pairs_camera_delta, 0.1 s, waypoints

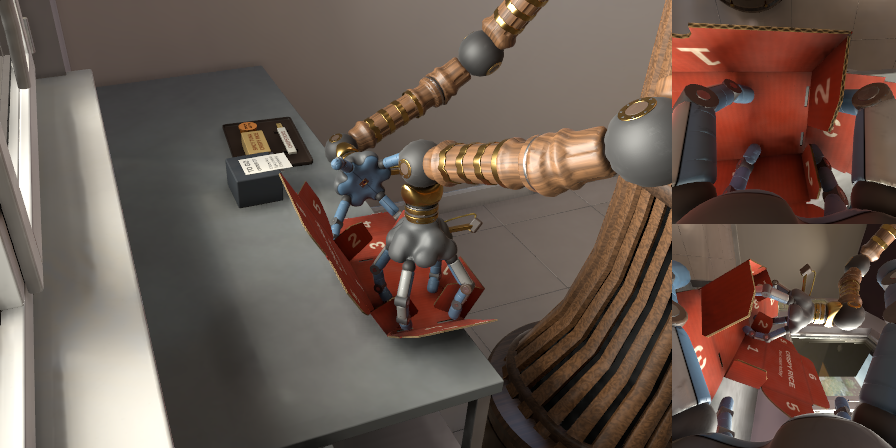R 95 -38 1445, 29 49 -82, -65 -53 -55, 195, tips 0 -137 159, 138 0 162, 0 138 162, -138 0 162. L 159 148 1316, 4 89 45, 89 17 -43, 113, tips 0 66 178, 67 0 179, 1 -67 178, -67 0 179. Base. Camera 1675, 0 -83 -56

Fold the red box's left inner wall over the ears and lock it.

R: position x=+5 y=+11 z=-17 rotation rx=+0.3 ry=-0.1 rz=-0.3 thumb thumb_x=+0 thumb_y=+0 thumb_z=+0 index index_x=+1 index_y=+0 index_z=+0 middle middle_x=+0 middle_y=+0 middle_z=+0 ring ring_x=-1 ring_y=+0 ring_z=+0 | L: position x=+2 y=+8 z=+6 rotation rx=-1.2 ry=+0.3 rz=-0.5 grip=+1 thumb thumb_x=+0 thumb_y=+0 thumb_z=+0 index index_x=+0 index_y=-4 index_z=+2 middle middle_x=+2 middle_y=-2 middle_z=+1 ring ring_x=+0 ring_y=+0 ring_z=+0 | base forward=+0 left=+0 turn_left=+0.1
